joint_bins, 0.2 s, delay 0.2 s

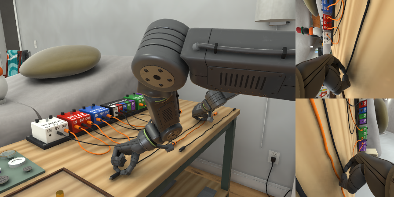R joints 79 51 -107 98 24 -75 55, 571 -350 765, 1 -64 -77, 100 2 0, 0, tips 14 30 91, 16 46 92, 5 36 57, -8 34 52, -17 33 47. L joints 100 21 -139 95 46 -74 82, 572 222 764, 1 64 -77, -100 1 0, 0, tips 14 -31 91, 16 -46 92, 6 -36 58, -8 -34 52, -18 -33 47. Torso joints 625. Base. Camera 160 616 1135, 59 -77 -25, -79 -61 -1

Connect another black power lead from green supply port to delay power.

148 134 130 139 144 119 115 0 128 128 128 128 128 128 128 128 129 128 128 128 128 129 128 146 136 136 140 140 121 114 1 128 128 129 128 127 129 128 127 128 128 127 128 128 127 129 128 128 128 128
